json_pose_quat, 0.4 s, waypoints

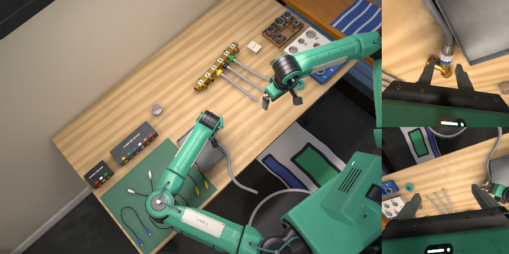R 489 -110 1160, 0 0 -100, 0 100 0, 110. L 639 107 912, 26 -16 -95, 54 84 0, 45. Camera 150 370 2332, 35 -12 -93, -57 -82 -11
{"right": {"position": [0.489, -0.110, 1.160], "rotation": [0.001, 0.000, -1.000, 0.000], "gripper": 0.110}, "left": {"position": [0.639, 0.107, 0.912], "rotation": [0.151, 0.279, 0.948, -0.042], "gripper": 0.045}}

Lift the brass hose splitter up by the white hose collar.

{"left": {"position": [0.638, 0.107, 0.870], "rotation": [0.149, 0.276, 0.948, -0.041]}}
